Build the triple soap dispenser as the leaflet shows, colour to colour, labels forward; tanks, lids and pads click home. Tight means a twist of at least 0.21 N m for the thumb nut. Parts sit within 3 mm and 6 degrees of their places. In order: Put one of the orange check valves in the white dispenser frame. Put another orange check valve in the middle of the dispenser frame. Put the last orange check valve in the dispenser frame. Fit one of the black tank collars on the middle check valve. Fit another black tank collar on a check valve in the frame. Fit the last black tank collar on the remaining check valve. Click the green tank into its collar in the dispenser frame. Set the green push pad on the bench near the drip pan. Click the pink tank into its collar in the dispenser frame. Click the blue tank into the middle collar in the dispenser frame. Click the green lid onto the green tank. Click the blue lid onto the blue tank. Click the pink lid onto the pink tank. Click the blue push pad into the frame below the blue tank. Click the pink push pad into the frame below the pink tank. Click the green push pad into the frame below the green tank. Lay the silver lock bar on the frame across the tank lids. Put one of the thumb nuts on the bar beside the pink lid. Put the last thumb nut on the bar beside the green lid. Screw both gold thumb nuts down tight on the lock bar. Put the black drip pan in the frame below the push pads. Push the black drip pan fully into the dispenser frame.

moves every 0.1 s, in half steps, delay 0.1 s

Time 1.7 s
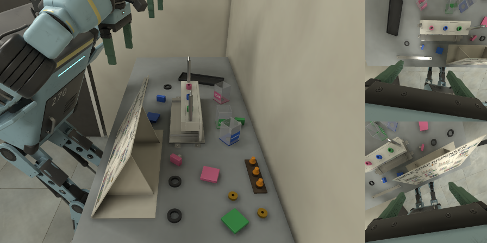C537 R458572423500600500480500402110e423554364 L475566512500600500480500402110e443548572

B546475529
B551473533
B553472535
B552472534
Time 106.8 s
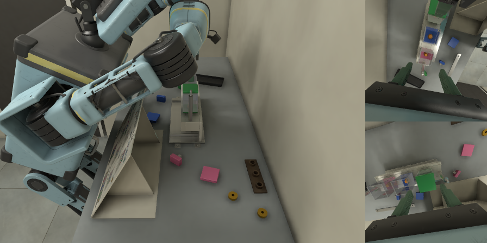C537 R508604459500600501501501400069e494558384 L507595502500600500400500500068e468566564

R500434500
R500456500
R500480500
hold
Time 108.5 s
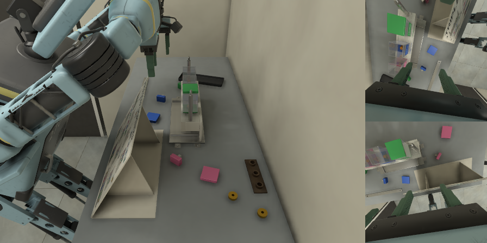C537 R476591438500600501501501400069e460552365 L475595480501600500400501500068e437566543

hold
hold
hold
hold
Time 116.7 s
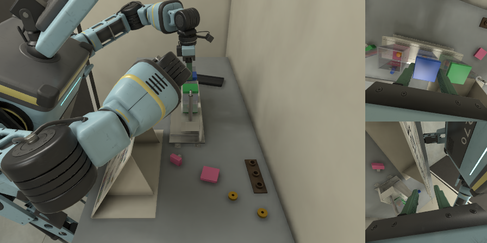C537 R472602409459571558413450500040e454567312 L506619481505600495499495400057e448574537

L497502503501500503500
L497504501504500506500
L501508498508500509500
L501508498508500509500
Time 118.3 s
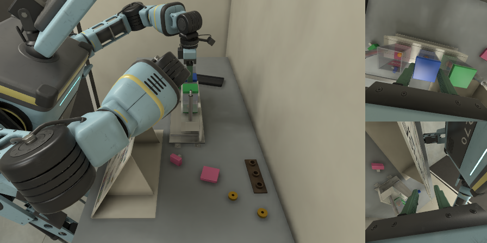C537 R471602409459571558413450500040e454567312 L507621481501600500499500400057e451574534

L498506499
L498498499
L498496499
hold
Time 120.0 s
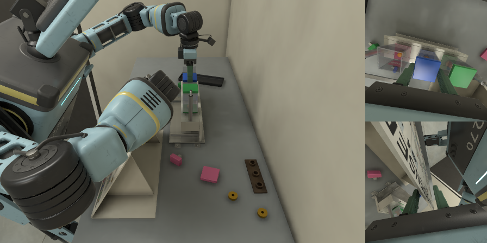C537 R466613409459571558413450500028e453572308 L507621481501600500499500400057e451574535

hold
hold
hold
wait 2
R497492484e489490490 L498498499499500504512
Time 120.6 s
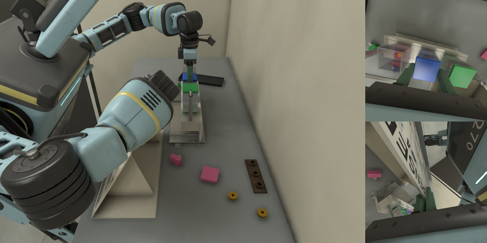C537 R466613409459571558413450500003e453572308 L507621481501600500499500400057e451574535

R492484466
R488480439 L498502499
R485484417
R484488407 L500500500
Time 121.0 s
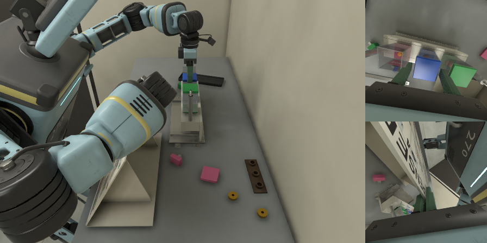C537 R464610399460571557413450501003e448571303 L506621481500600500499500400069e451574534

R483494402e434520437 L500494500
R481498401e431520442 L500480500
R481498401 L500466500
R482500400 L498448499e497472491
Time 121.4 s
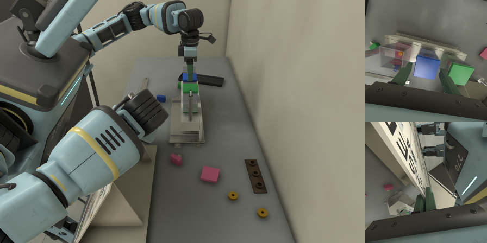C537 R460609377460571558413450500003e434575289 L506618481499600500499500400069e451573534

R481502401 L498436499
R482506406 L500444500
R486510413 L500462500
R491514436 L502482501
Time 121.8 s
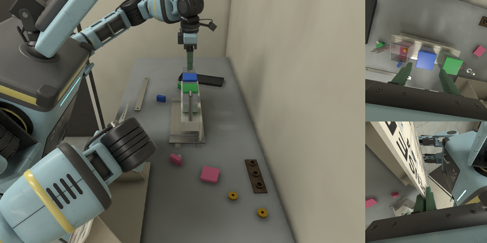C537 R456610356460571558413450500003e419583279 L506606481499600500499500400069e450568532

R494514460
R497510482 L499500502
hold
R500500500
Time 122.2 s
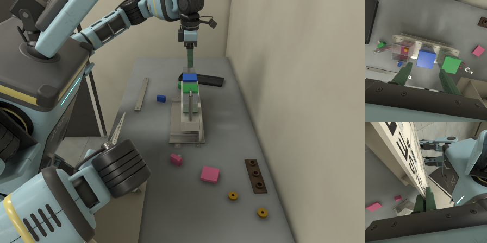C537 R454613348459571558413450500003e412587276 L506604481499600500499500400069e450567531

hold
L501500498
L503492484501502498500
L507484466501504496500
L511488439499506496500
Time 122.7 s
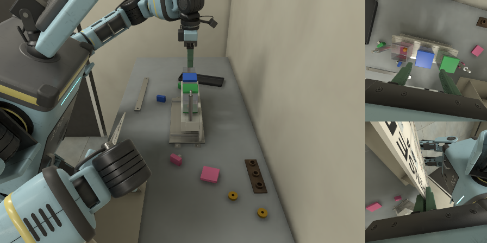C537 R454613349459571558413450500003e412587276 L507603479500600500498500400069e451566530

L517500415499506496500e531486445
L519514403500506494500e533488437
L519518401501508492509
L517528402501508492500
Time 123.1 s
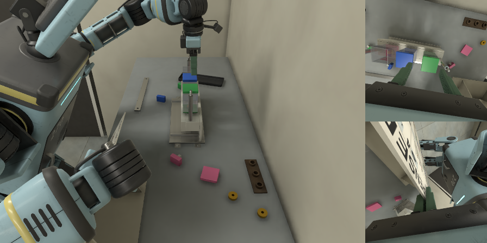C537 R455613348459571558413450500003e412587277 L510604460504600500494500400069e457563519

L518532405499508491500
L518542407498508493500e527512435
L519546409498508493500e523512434
L518552411499508491500
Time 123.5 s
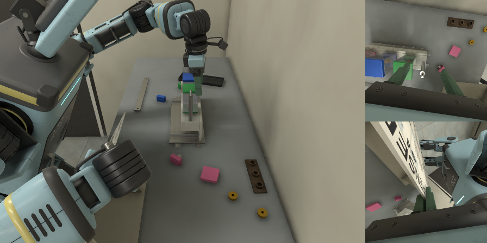C537 R455613348459571558413450500003e412587277 L514612439510600499488501401078e464565504

L517556415499508491500
L514564418498508493500
L515566421498508493500
L516568425499508491500e512532437
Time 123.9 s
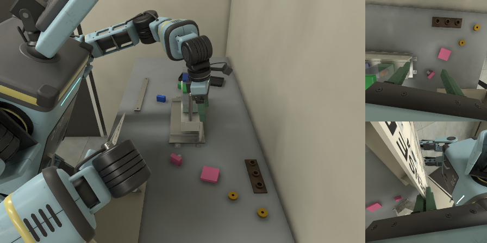C537 R454613348459571558413450500003e412587277 L518625420515599497481500402078e469572490

L513570427499508491500e508530435
L512574430498508493500
L512576437496508492500
L513582447496508492500
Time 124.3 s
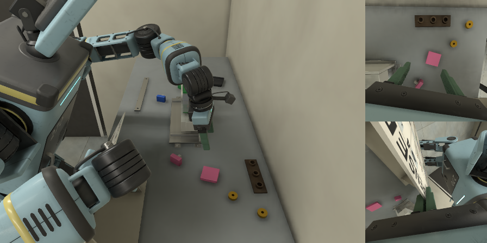C537 R454613348459571558413450500003e412587277 L521641404520598495475500403078e471580475

L510580457498506493500
L506562475500504494500
L504544489499504496500
L501522498
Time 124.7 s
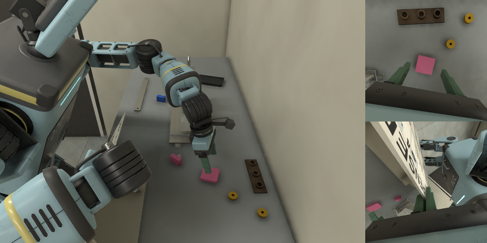C537 R455613348459571558413450500003e412587277 L522656396524597493471500404078e471590466

hold
L500500500
L500500500
L500502500e500496500
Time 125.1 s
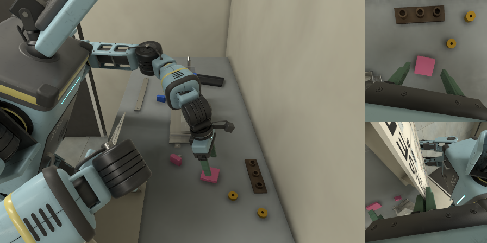C537 R454613348459571558413450500003e412587277 L522658396525597492471500404078e471592466

L499516502
L499530502
L499536502
L499540502
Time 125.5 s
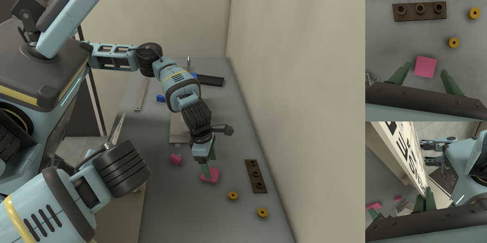C537 R454613348459571558413450500003e412587277 L522663396525597492471500404078e471594466

L500534500
L500526500
L498514499
L500504500
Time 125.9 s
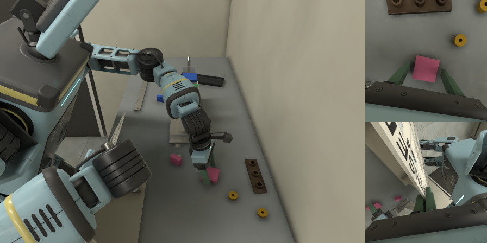C537 R455613348459571558413450500003e412587277 L522670396524597492471500404078e471598466

hold
L500500500499500502469
hold
L500502500500500500500
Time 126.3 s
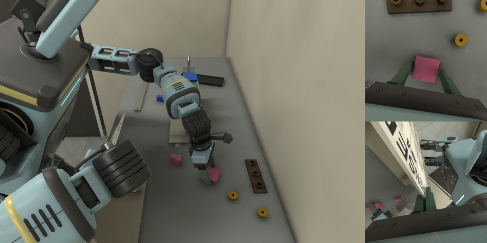C537 R454613348459571558413450500003e412587277 L522670396524597492471499404063e471599465

hold
hold
hold
L499482502e499480502
L500462506500498500500
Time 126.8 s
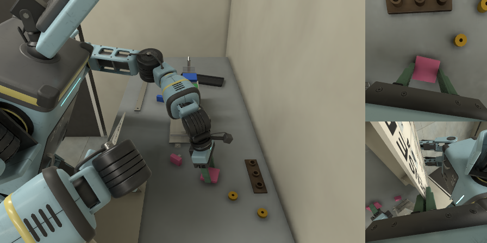C537 R454613348459571558413450500003e412587277 L522670396524597492471499404057e471599465

L504438520500496500500
L505426537500496500500
L511418552500494500500
L511422563500494500500
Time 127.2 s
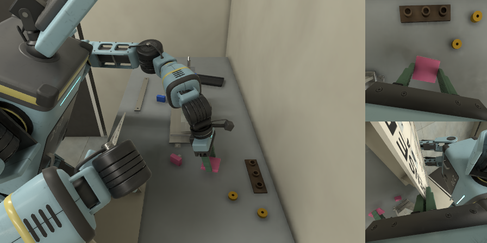C537 R454613348459571558413450500003e412587276 L523657401525597493473500404057e472590471

L513424569500494500500e497450560
L515428572501494503500
L514432574502494501500
L516434574500494500500
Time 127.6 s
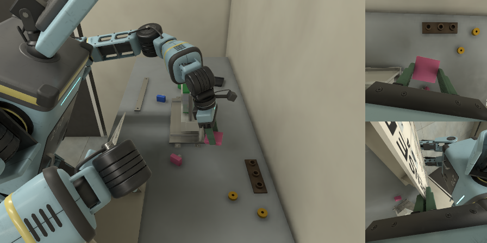C537 R454613348459571558413450500003e412587277 L526641415525597494477500403057e471580484

L515436576500494500500
L512436580500494500500e485468554
L507440582500494500500e479466558
L504444585500494500500e479474558
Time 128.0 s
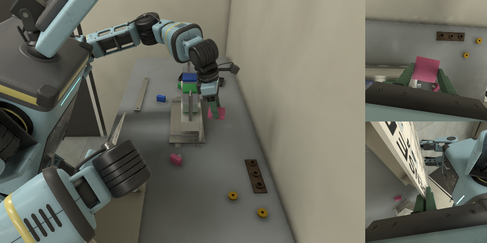C537 R455613348459571558413450500003e412587277 L529626432525597495482500402057e468574497

L499450588500494500500e476480562
L494454590500494500500e473484565
L487460592502494501500e465484569
L480468594502494501500e463486568
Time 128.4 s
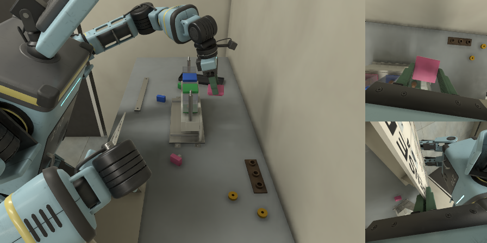C537 R455613348459571558413450500003e412587277 L529615452526597496486500401057e463569511

L471478596500494500500e460494573
L465486594499494502500
L458494591499494502500
L452502590500494500500
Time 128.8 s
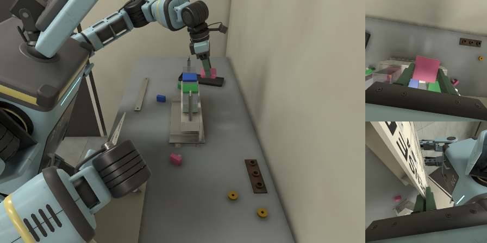C537 R454613348459571558413450500003e412587276 L523609473526597497491500400057e454567527

L452506590500494500500e442512569
L451510587502494501500
L453516579502494501500
L461524569499494502500
